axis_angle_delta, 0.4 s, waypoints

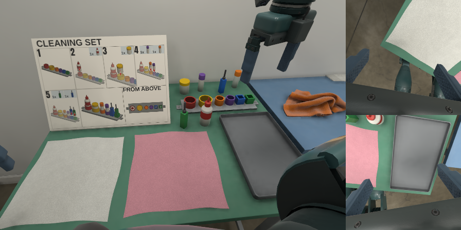R 339 -383 250, -1 -2 -100, 2 -100 2, 110. L 386 229 164, 0 0 -100, 0 -100 0, 110. Base. Head -25 42. Camera 105 -35 435, 67 -31 -67, -42 -91 0

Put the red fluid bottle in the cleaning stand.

right position: 0.0 0.0 0.0
base: 1.2 -2.7 3.7
